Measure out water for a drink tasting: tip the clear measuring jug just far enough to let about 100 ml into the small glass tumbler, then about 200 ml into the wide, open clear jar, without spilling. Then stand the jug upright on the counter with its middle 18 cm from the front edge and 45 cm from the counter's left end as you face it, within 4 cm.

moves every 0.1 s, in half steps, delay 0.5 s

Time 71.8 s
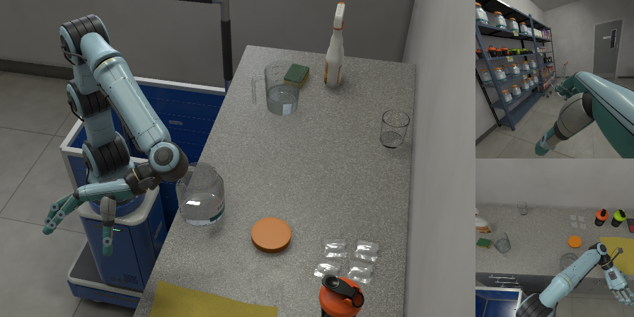C544 R408746448462566435408468522114t518487647i525624648m505625649r485625645l467623622e398696569

hold
Rt500498500i500503499m500501500
Rt500490496i500512494m500507496r500503498l500501499
Rt499481490i500521487m500517489r500512493l499507496
Rt501475483i500524481m500524482r500522485l498516488
Rt501480484i500519482m500523482r500523483l498521483
Rt500488488i500510489m500513488r500514488l498519482
Rt497495494i500505495m500506494r500507493
Rt499498497r500505495l499505494
Rt500500499i500499500m500500501r500501499
R502500507500498500500t501504503i500495504m500495504r500495505l502495506
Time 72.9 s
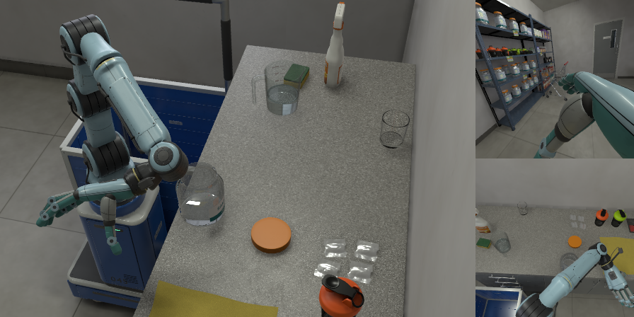C544 R407746448462566435408468522114t518464634i525647633m505645635r485642634l466633616e398696569

R508500516500494498500t501507507i500492507m500492507r500490509
R518500537500488498500t501510510i500490510m500490509r500495505l502495506
R531500559501480496500t501507507i500500501m500499500r500497502l500499501
R545502585501472494500t500509505i500496502m500497501r500497503l501498502
R554502606504464493500t500499500i500497502m500498502
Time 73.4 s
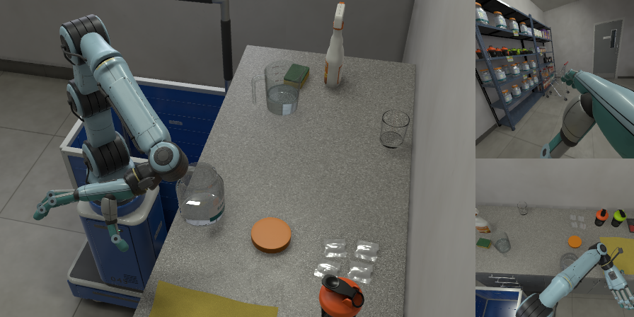C544 R407746448462566435408468522114t517457626i525653626m505655627r485653624l464647602e398696569

R562504618504460491500t500501500i500495504
R563504622504456491500m500497504l500499501
R565504623504456491500t500503502i500498501m500499500
R562504624504456491500t500512506i500494502m500497500
R565504623504456491500t500498499i500501500m500499500
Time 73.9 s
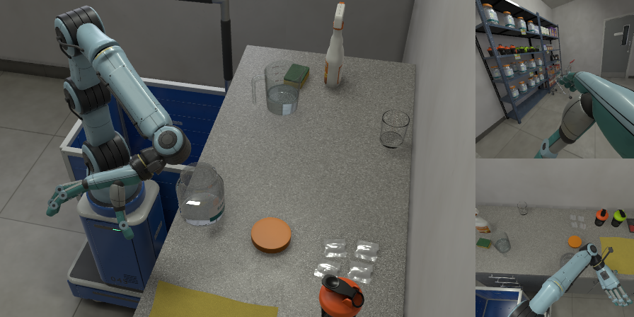C544 R414746458472567431405470510114t518469636i525645634m505646633r485644632l466641609e394695578

R565506623506456491500t500496498i500501499
R565506621506456491500t500501501i500497502m500498502
R565504621506456491500t500499499i500501500m500501500
R565504621504456491500t500505502i500498501m500499500
R565504621504456491500t500496498i500503499m500501500
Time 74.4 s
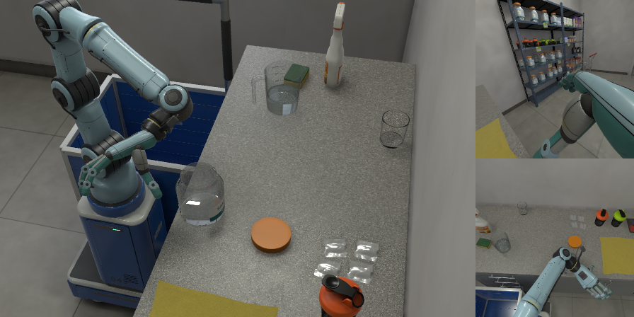C544 R428747483497569428405476481114t518475640i525638638m505642636r485643633l466639610e375695597

R565504621506456491500i500502499
R565504621506456491500
R568506619506454491500t500499499
R568506619504454491500
R568504619506454491500
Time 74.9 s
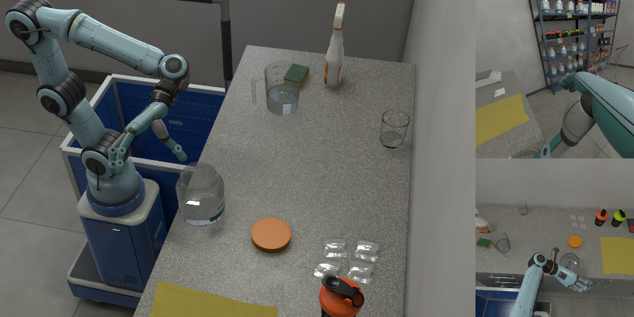C544 R443748508523570432414482452114t518473638i525639638m505641637r485643633l466639610e355699600

R568504619506456491500
R568506619506456491500
R568506619504456491500
R570506618504454491500
R570504618504454491500
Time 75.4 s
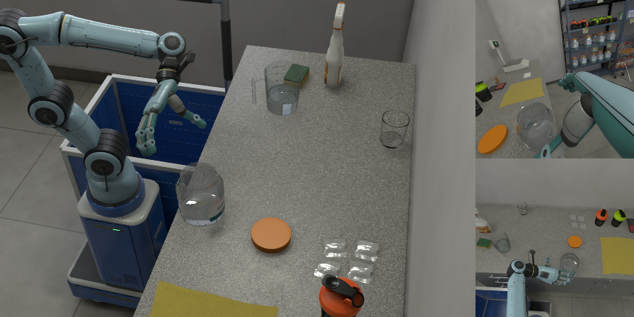C544 R458749533546569444432487428114t518470637i525641637m505642638r485643633l466639610e342702589

R570506618506454491500
R570506620506454491500
R572506618504454491500
R572506618504454491500
R572504618504456491500
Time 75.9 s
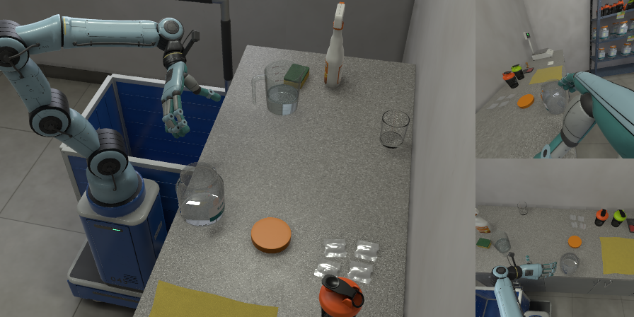C544 R472750558564567463456493411114t518470637i525641637m505642638r485643633l466639610e344703575

R572504618504456491500
R572506616504456491500
R569506614504456491500
R563504604504460493500
R556504590504466493500
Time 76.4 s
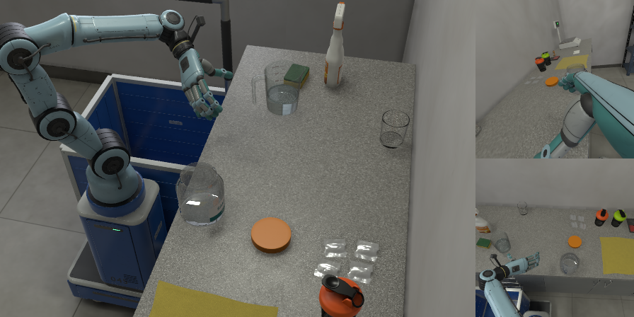C544 R487751583576564487486497401114t518470637i525641637m505642638r485643633l466639610e351701569

R543502568503474495500
R532502547503480497500
R518500527
R509498513500494498500
hold
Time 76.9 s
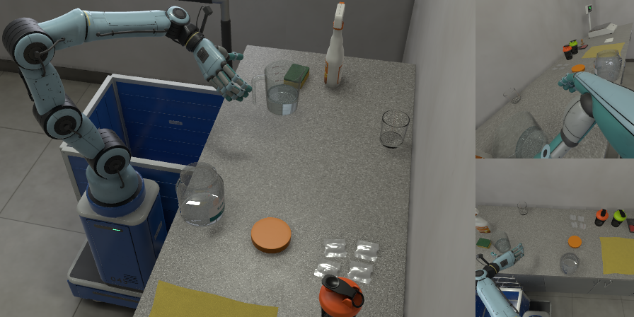C544 R501752607580559511514499401114t518470637i525641637m505642638r485643633l466639610e361699570

R501498502
hold
hold
R508506502t500502501i500498502m500498502r500497502l500497502
R517514504500502500500t500505503i500495504m500495504r500494504l500495505
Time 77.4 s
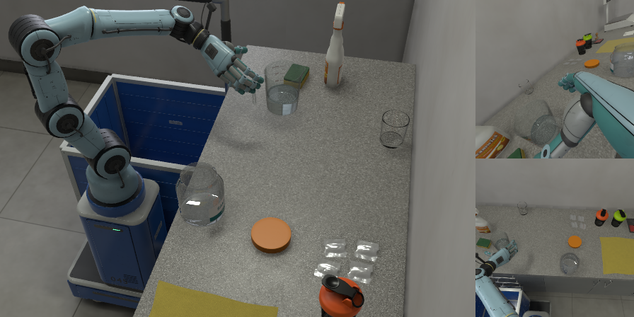C544 R506753616579558520525500403114t518470637i525641637m505642638r485643633l466639610e364698573

R535528509500504500500m500495504r500494504
R551538512500506500500i500495504m500495504r500495504l500497503
R563550513500506500500t500502501r500497502l500497502
R568552515500506500500m500498501
R568552515t500502501i500498500
R567550514500504500500t500502501i500497501m500498500
R557540512t500499500i500500499m500499500
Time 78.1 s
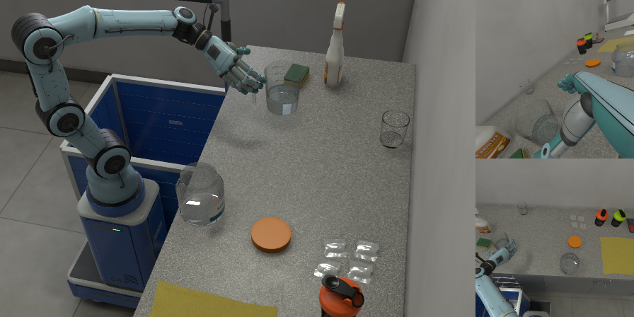C544 R509754617580557520524500403114t518473639i525637640m505638641r485638637l466635614e367697575

R543532508t500501500i500500501
R529520507i500501499m500501500
R517514504t500501501
hold
Ri500501500
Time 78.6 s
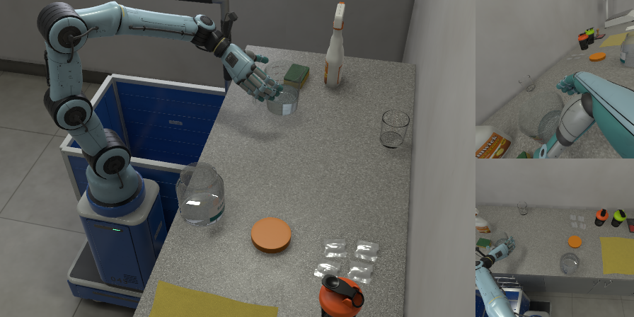C544 R523764619580558517521500402114t518477641i525633643m505634643r485635639l466632616e382696585

hold
hold
hold
Rt500504502i500497502m500496502r500497502l500496503
Rt500505503i500495503m500495503r500495503l500494504
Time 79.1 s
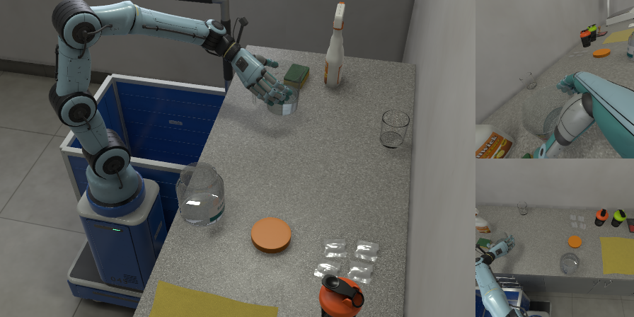C544 R529769621580558516520500402114t518477641i525633642m505634643r485635639l466632616e389696590

Rt500505503i500495503m500495503r500495503l500494504
Rt500504502i500495503m500496503r500495503l500495504
Rt500499499i500495503m500495503r500496503l500496503
Ri500497501m500495502r500495502
Ri500499500m500494501r500494501l501497502
Rm500495500r500494500
Rm500495500r500495500
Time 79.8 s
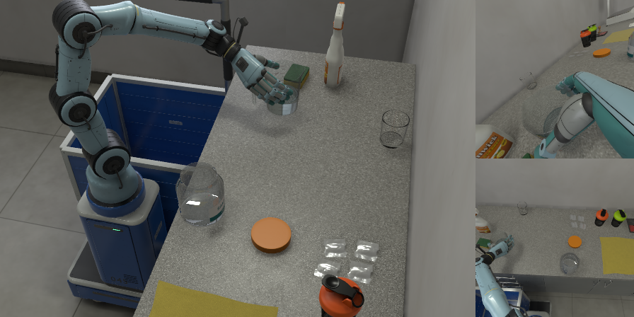C544 R529769621580557516520500402114t517482644i525629646m505629647r485630642l466626620e389696590

Rm500495500r500494500l500499501
Rm500494500r500494500
Rm500495500r500494500l500498501
Rm500495500r500494500l500496502
Rm500495500r500494500l500495502
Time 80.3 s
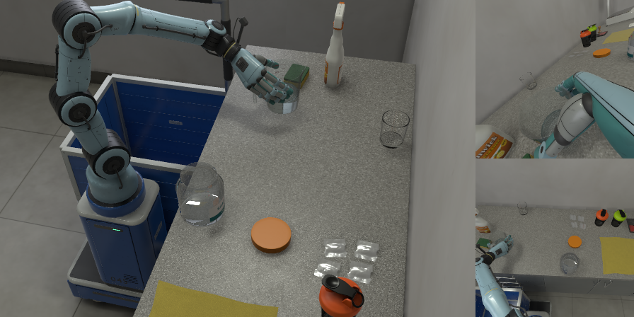C544 R529769620580557516520500402114t517480643i525625648m505621649r485621644l467621623e389696589

Rm500495500r500494500l500495502
Rm500495500r500494500l500495502
Ri500501499m500499500r500503500l499503499
Rt501512503i500494502m500498500
Rt501523505i500488503m500495500
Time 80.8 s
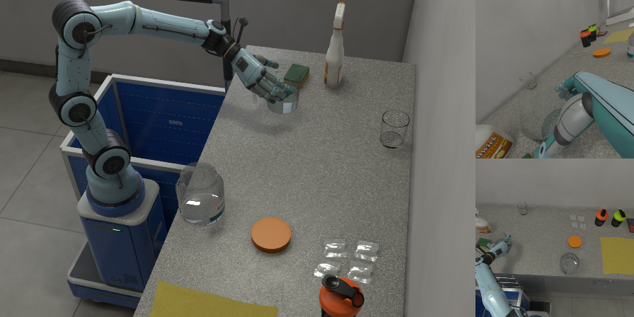C544 R529769620580557517520500402114t517479643i525625648m505613649r485612644l467616626e389696589

Rt500530506i500485504m500491500
R502500500t499525504i500485504m500489500
hold
Rm500488499
Rt498523503
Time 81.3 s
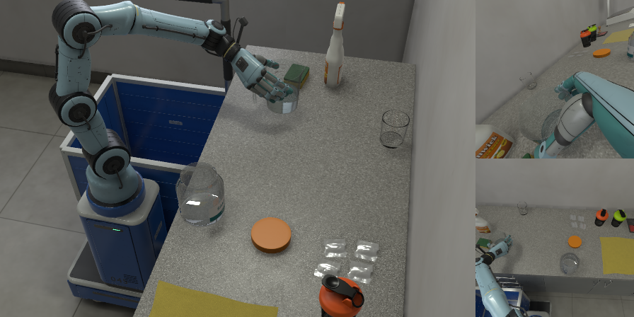C544 R529769621580557517520500402114t518484644i525622649m505610649r485611644l467613627e389696589

hold
hold
R502492499
R505480497500498500500
R511458490500494502500
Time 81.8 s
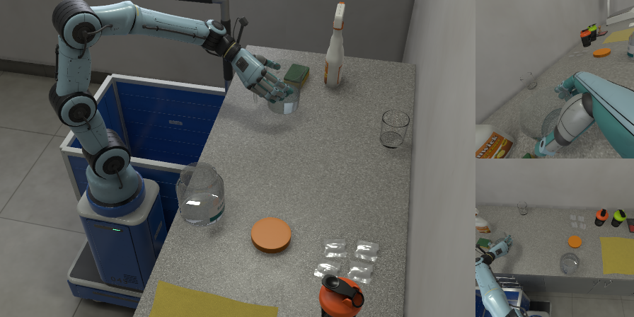C544 R529769621580557517520500402113t519487646i525623649m505611649r485611644l467613627e389696590

R519436480499492504500
R543424459498486510500
R567424438496482517500
R588438418494478525500t501522503i500483504
R600452409490476531500
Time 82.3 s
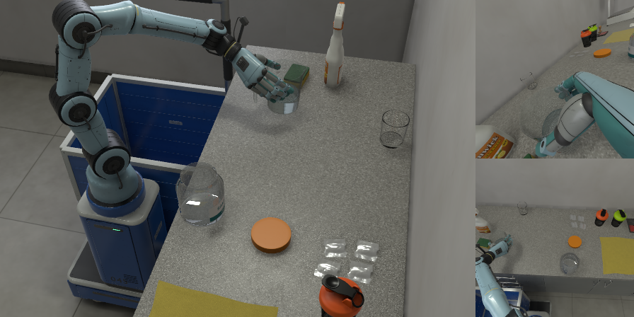C544 R530768620580557517521500402113t516487646i525623649m504612649r485611644l467613627e389696589

R610466405488476534500
R614474404486476534500
R614476404486476534500
R614480404484476533500t502521503i499484504m501487500
R616480405484476533500
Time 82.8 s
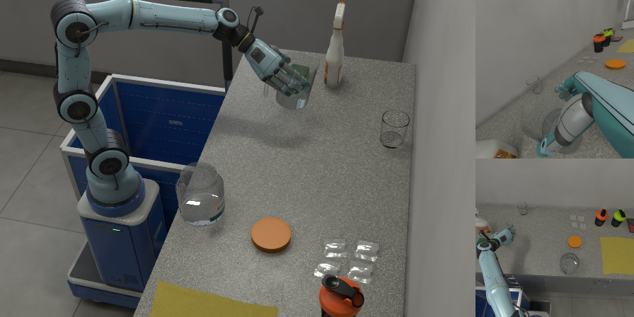C544 R541755610570567524532501405113t516487646i525622649m504612649r485611644l467613627e387695588

R615484407482476533500
R613488408480478532500
R610494412480480530500
R600498419481484526500
R589500429482486522500t499520502i500484503
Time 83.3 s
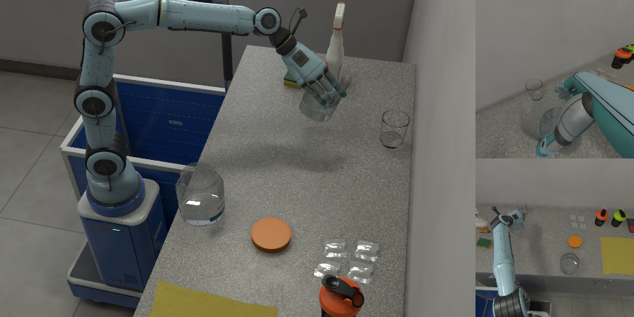C544 R563751591547584528548502412112t517487646i525622649m505612649r485612644l467613627e408695590

R572502441485490519500
R559500453488492516500
R541502467491494510500t498518502i501488503m499484499
R528498480494496507500
R513498489
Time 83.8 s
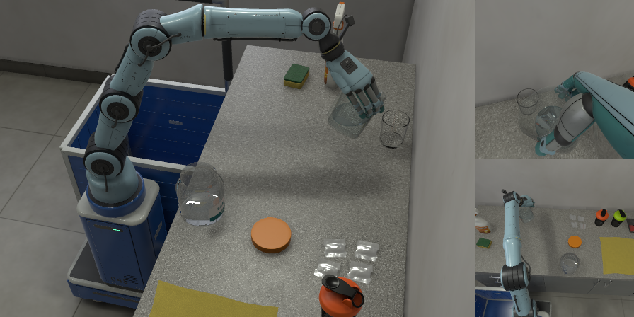C544 R585751572523595522560504420111t518488646i524621649m505612649r485612644l467613627e439705586

Ri501484504m500485499
hold
hold
R498496501498500501500t497518502i500482504
hold
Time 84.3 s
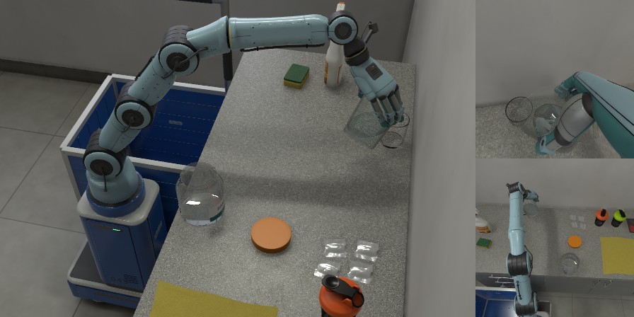C544 R594752564513598516564504423111t518489646i524622649m505612650r485612644l467613627e457715583

Ri500484504
R500496500
hold
hold
hold
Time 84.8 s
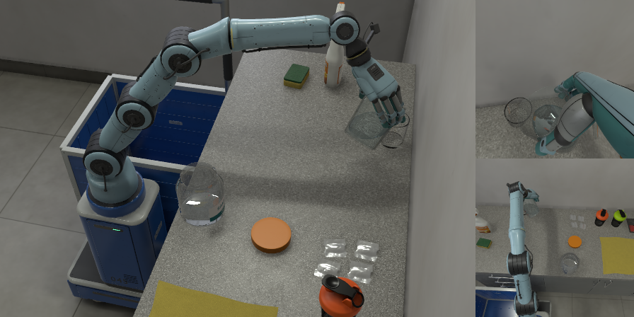C544 R595752563513598515563504423112t518487646i525622649m506611650r485612644l467613627e458716583

R501502502494500509500
R507508506487500518500
R510514509482500522500
R512516509482500524500
R510514509482500522500
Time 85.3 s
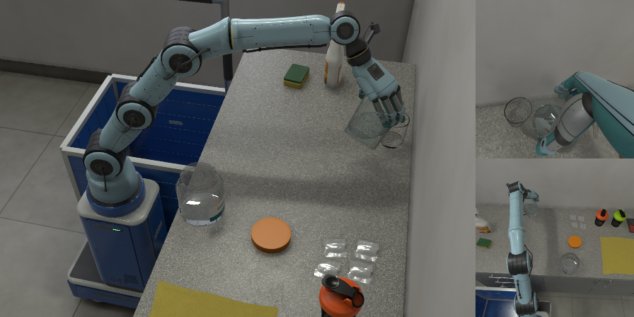C544 R595752563513598515564504423111t517487646i525621649m506611650r485612644l467613627e458716583

R511510507485500521500t499517502i501484503m499487499
R509506506485500519500
R507498506488500516500
R503498505491500512500t498517502i500489503m499486500
R501498502
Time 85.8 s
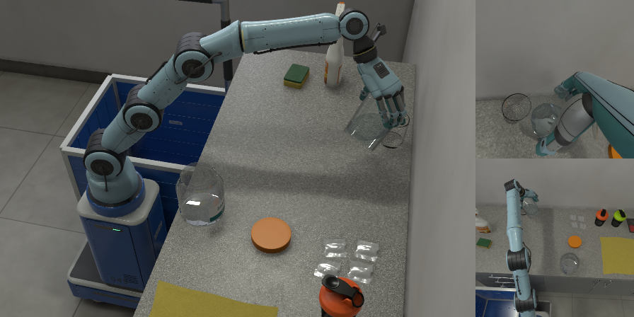C544 R596754564501600506563504422111t517487646i525621649m506611650r485612644l467613627e466722585

R500498502497500505500
Ri500484503
hold
hold
Rt497517502i501489503
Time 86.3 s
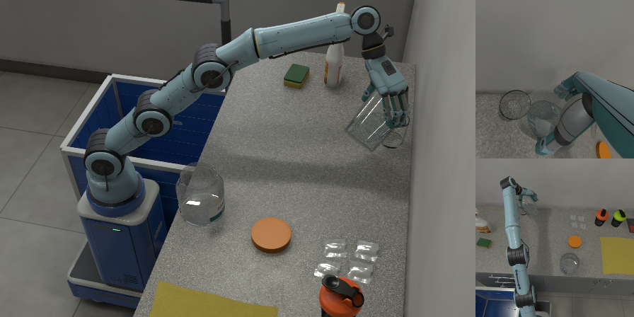C544 R597756565490600498562504422110t518488646i525620650m506612650r485612644l467613627e477733587

hold
hold
Ri500484503
hold
hold
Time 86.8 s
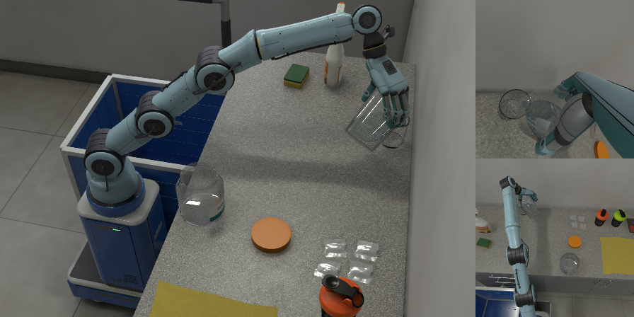C544 R597756565489599497562505422108t518488646i525617650m506611650r485612644l467613627e479735588

Ri500488503
hold
hold
Ri500483504
hold
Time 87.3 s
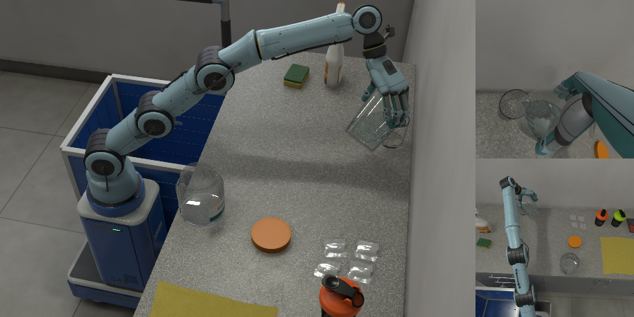C544 R597756565489599497562505422108t518488646i525617650m505611650r485612644l467613627e479735588

hold
hold
hold
R498496501
hold
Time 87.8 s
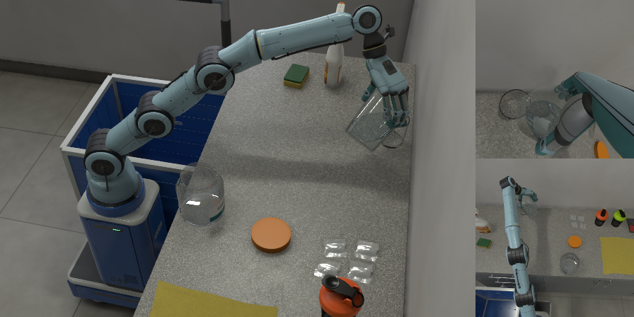C544 R597756565489599497562505422110t518488646i526621649m505610650r485612644l467613627e479735588

hold
hold
R498496500
hold
hold
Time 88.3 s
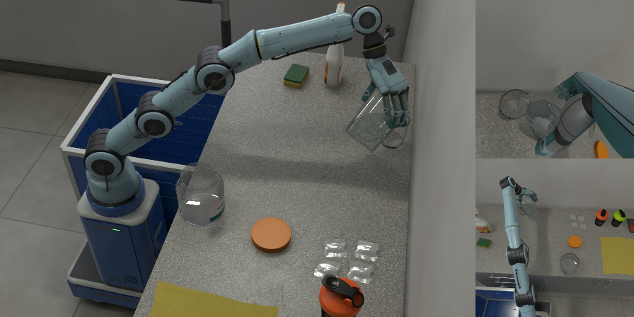C544 R597756565489599497562505422110t518487646i526621650m505610650r485612644l467613627e479735588

R503492503494500507500
R507492506491500512500
R506496508491500512500e577604513
R501504506493500511500e562590509
Re528546505
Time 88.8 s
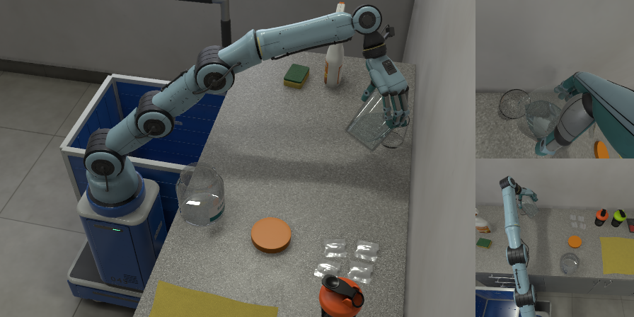C544 R597756565489599497562504422110t518487646i526621650m505610650r485612644l467613627e479735588

R495500503
hold
Rm500489500
hold
hold
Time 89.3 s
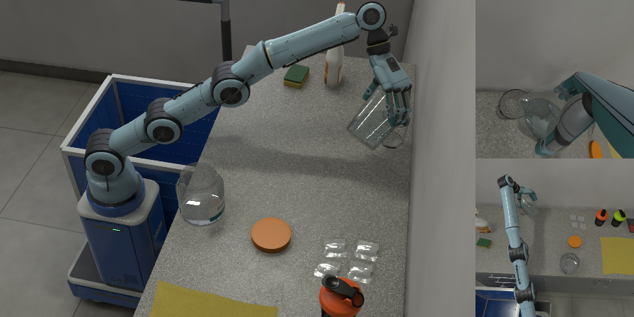C544 R598755565485599493562504422110t518487646i526621650m505610650r485612644l467613627e490749589

hold
hold
hold
hold
hold
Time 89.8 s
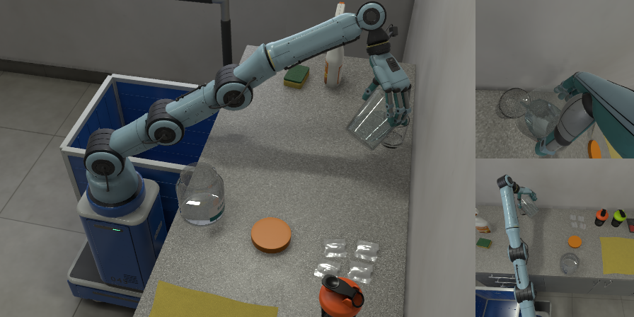C544 R598755566483598492562504422110t518487646i526620650m505610651r485612644l467613627e492752590

Re504506499
Re504508501
R496498501499500504500
hold
hold
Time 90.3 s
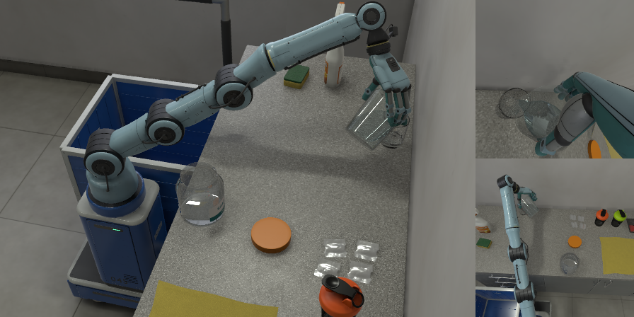C544 R598755566483598492562504422110t518487646i526620650m506610651r485612644l467613627e492752590

hold
hold
hold
hold
hold
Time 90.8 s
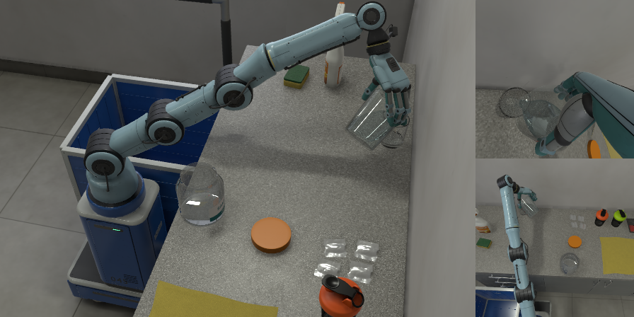C544 R598756566483598492562504422110t518487646i526620650m506610651r485612644l467613627e492752590

hold
hold
hold
hold
hold
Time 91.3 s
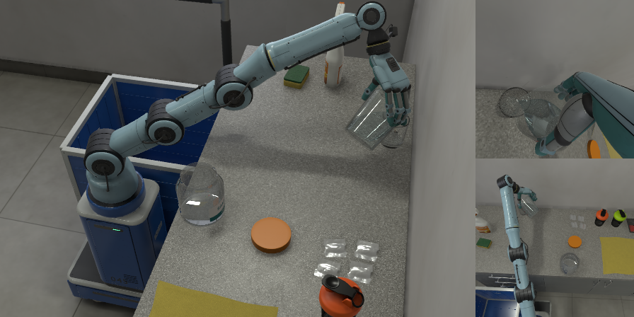C544 R598756566483598492562504422110t518487646i526620650m506610651r485612644l467613627e492752590

Ri499482503
hold
hold
hold
hold
